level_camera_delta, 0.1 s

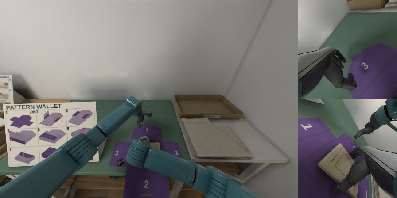R -12 522 293, 20 98 2, -2 -1 100, 96, tips 15 -16 121, 22 108 122, 4 110 123. L -52 506 473, -3 98 -19, -15 -19 -97, 28, tips 16 -18 106, 16 -77 108, 6 -44 74. Base. Camera 1384, 0 54 84, 100 0 0

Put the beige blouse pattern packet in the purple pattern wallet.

R500503500500500500500t501500500i500499500m500500500 L501504500500500500501t499500500i501500500m500500500 B500500500
